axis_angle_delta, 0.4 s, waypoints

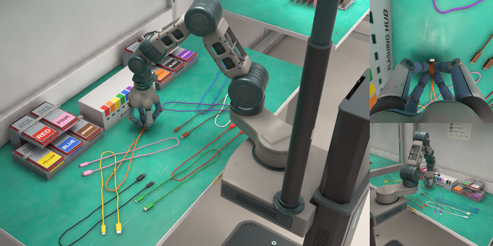R 558 45 28, -1 0 -100, -84 54 0, 20, tips 0 -20 157, 20 0 157, 0 19 157, -19 0 157. Base. Camera -369 1107 1201, 44 -62 -64, -82 -58 0

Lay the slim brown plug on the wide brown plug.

position: -0.2 0.9 2.1; gripper: 2.4; thumb: 0.0 -0.1 0.0; index: 0.2 0.0 0.0; middle: 0.0 0.2 0.1; ring: -0.2 0.0 0.0
base: 0.0 0.0 0.0
